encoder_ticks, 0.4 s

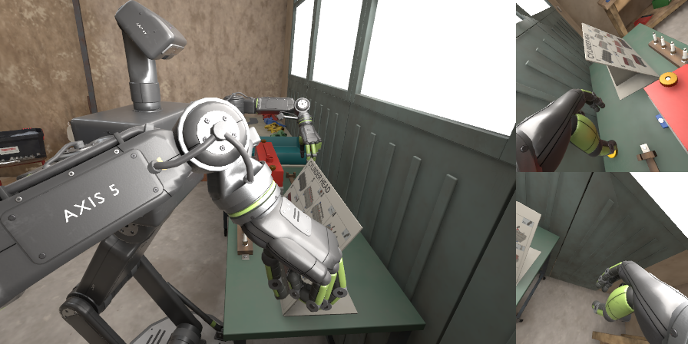R joints 102 80 -76 125 81 -84 44, 413 -324 1136, -1 0 -100, 100 1 -1, 25, tips 15 27 124, 24 67 126, 6 67 125, -10 40 66, -21 39 60. L joints 104 85 -102 83 125 -75 -75, 419 472 1026, 7 3 -100, -40 92 0, 67, tips 15 -6 124, 24 -88 125, 6 -88 125, -10 -41 66, -21 -39 59. Torso joints 449. Base. Camera 400 -566 1403, -16 90 -40, 98 19 3
3212,2964,1181,3467,2968,1095,2547,25,15,27,124,24,67,126,6,67,125,-10,40,66,-21,39,60,3230,3020,882,2990,3470,1189,1197,67,15,-6,124,24,-88,125,6,-88,125,-10,-41,66,-21,-39,59,449,0,0,2048

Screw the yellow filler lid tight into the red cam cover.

3221,2964,1173,3466,2971,1095,2547,25,15,27,124,24,67,126,6,67,125,-10,40,66,-21,39,60,3165,2945,781,2879,3531,1393,1153,67,15,-6,124,24,-88,126,6,-88,125,-10,-41,65,-21,-39,59,448,0,0,2048
